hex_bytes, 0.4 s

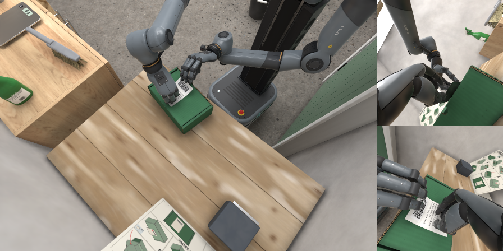R -82 659 377, 1 98 19, 50 16 -85, 11, tips 16 34 123, 25 61 125, 6 60 124, -14 60 121. L -12 649 423, -38 48 -79, 54 81 23, 20, tips 17 -38 124, 26 -74 125, 6 -74 125, -15 -73 121. Base. Camera 754, -2 94 34, 100 2 0

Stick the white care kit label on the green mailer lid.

800800800800800800D3E8008008007FF7F48008008008008008008007EA84679E800800800CC78008008008008008008008008007FE7F27FF800800800
